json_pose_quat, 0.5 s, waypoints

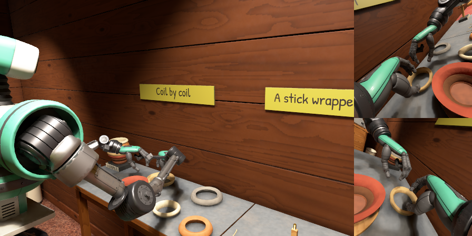R 615 -91 100, 19 42 -89, 62 65 44, 36, tips 15 21 125, 24 72 125, 6 72 125, -10 40 66, -21 39 59. L 594 7 103, 18 -41 -89, -63 64 -43, 36, tips 15 -21 124, 24 -72 125, 6 -72 125, -10 -40 66, -22 -39 60. Base. Camera -281 -829 584, 80 56 -20, 57 -82 -4
{"right": {"position": [0.615, -0.091, 0.100], "rotation": [0.017, 0.344, 0.908, 0.238], "gripper": 0.036, "thumb": [0.015, 0.021, 0.125], "index": [0.024, 0.072, 0.125], "middle": [0.006, 0.072, 0.125], "ring": [-0.010, 0.040, 0.066], "little": [-0.021, 0.039, 0.059]}, "left": {"position": [0.594, 0.007, 0.103], "rotation": [0.011, -0.352, 0.907, -0.232], "gripper": 0.036, "thumb": [0.015, -0.021, 0.124], "index": [0.024, -0.072, 0.125], "middle": [0.006, -0.072, 0.125], "ring": [-0.010, -0.040, 0.066], "little": [-0.022, -0.039, 0.060]}, "base": [0.000, 0.000, 0.000]}

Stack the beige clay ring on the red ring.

{"right": {"position": [0.615, -0.101, 0.056], "rotation": [0.006, 0.349, 0.908, 0.230], "gripper": 0.035, "middle": [0.006, 0.072, 0.126], "little": [-0.022, 0.039, 0.059]}, "left": {"position": [0.611, 0.005, 0.057], "rotation": [0.009, -0.358, 0.905, -0.231], "thumb": [0.016, -0.021, 0.124], "ring": [-0.010, -0.040, 0.065], "little": [-0.021, -0.039, 0.060]}}
